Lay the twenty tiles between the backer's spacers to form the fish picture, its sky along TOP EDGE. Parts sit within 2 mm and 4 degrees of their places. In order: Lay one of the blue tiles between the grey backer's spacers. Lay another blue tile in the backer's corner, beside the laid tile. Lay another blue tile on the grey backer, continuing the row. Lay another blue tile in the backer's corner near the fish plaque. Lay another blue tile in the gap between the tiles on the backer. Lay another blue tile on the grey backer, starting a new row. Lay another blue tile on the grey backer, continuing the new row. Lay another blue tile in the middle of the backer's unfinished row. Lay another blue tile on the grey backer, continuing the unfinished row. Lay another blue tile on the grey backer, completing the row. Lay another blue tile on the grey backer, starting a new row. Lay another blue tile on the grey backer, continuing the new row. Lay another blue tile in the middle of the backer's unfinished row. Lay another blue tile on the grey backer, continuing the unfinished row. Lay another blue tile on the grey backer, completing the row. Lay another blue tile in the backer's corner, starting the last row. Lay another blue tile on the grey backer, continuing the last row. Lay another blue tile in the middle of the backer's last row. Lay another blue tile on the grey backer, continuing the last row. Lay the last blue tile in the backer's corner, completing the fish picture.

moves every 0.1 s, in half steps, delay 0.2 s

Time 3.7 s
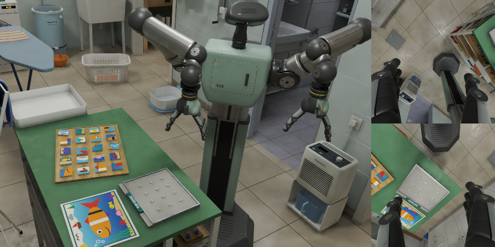C531 R513685549500600499598500480126t500425645i523574647m500574647r477574647e462597603 L622665529500600499402500520126t500576645i523426647m500426647r477426647e670588589

R500472502e501466492 L500472500e499466492
Re499482492 L500486502e501482490
Le499496494
R500498502
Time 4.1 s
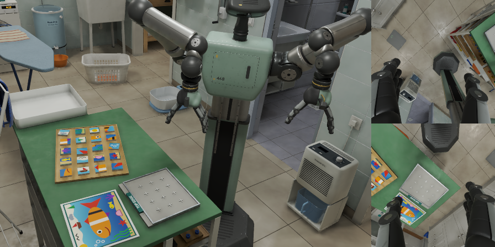C531 R513678549500600499598500480126t500425645i523574647m500574647r477574647e462588603 L622658529500600499402500520126t500576645i523426647m500426647r477426647e670579588

hold
R499496504
E497500
E481501
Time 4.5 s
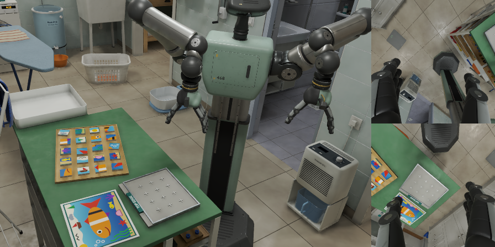C531 R513678549500600499598500480126t500425645i523574647m500574647r477574647e462587602 L622658529500600500402500520126t500576645i523426647m500426647r477426647e670579588

E453502
E420503
E390504
E368505
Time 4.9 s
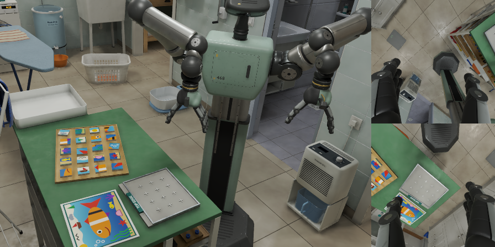C531 R513678549500600499598500480126t500425645i523574647m500574647r477574647e462587602 L622658529500600500402500520126t500576645i523426647m500426647r477426647e670579588

E360506
E365506
E384505
E413504
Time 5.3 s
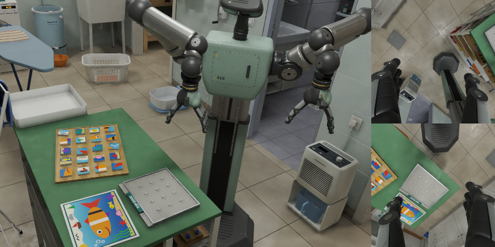C531 R513678549500600499598500480126t500425645i523574647m500574647r477574647e462587602 L622658529500600500402500520126t500576645i523426647m500426647r477426647e670579588

E449502
hold
hold
hold
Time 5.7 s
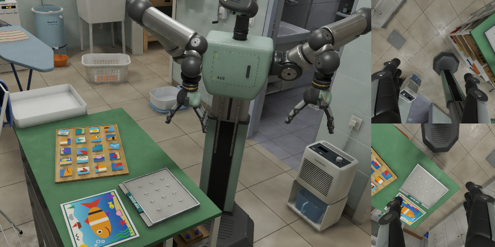C531 R513678549500600499598500480126t500425645i523574647m500574647r477574647e462587602 L622658529500600500402500520126t500576645i523426647m500426647r477426647e670579588

hold
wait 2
R487506513500498500500t500502500i500498500m500498500r500498500
R473514525500496500500t500505500i500495500m500495500r500495500
R454524540499494502500t500508500i500492500m500492500r500492500
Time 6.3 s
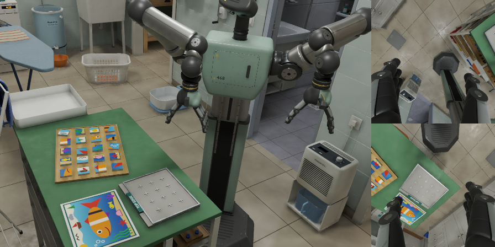C531 R513678549500600499598500480126t500425645i523574647m500574647r477574647e462587602 L622658529500600500402500520126t500576645i523426647m500426647r477426647e670579588

R436534554500492503500t500510500i500490500m500490500r500490500
R424540563502490501500t500510500i500490500m500490500r500490500e439526549
R420542568502490501500t500508499i500490499m500490499r500490499e439530557
R419544569500490503500t500506499i500490499m500490499r500489499e438536561
